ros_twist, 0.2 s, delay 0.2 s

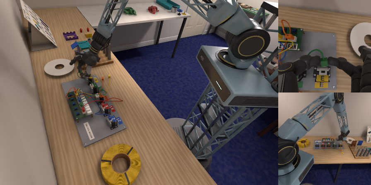R 845 -193 98, 51 20 -84, 45 -89 6, 14, tips 0 -21 158, 30 100 174, 0 16 160, -30 107 171. Base. Camera 601 589 762, -14 -68 -72, -99 7 12

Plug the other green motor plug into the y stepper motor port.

twist: {linear: {x: -0.010, y: 0.000, z: -0.053}, angular: {x: 0.00, y: 0.00, z: 0.00}}
gripper: {position: 0.000}
thumb: {thumb_x: 0.000, thumb_y: 0.000, thumb_z: 0.000}
index: {index_x: 0.000, index_y: 0.000, index_z: 0.000}
middle: {middle_x: 0.000, middle_y: 0.000, middle_z: 0.000}
ring: {ring_x: 0.000, ring_y: 0.000, ring_z: 0.000}
cmd_vel: {linear: {x: 0.000, y: 0.000}, angular: {z: 0.00}}
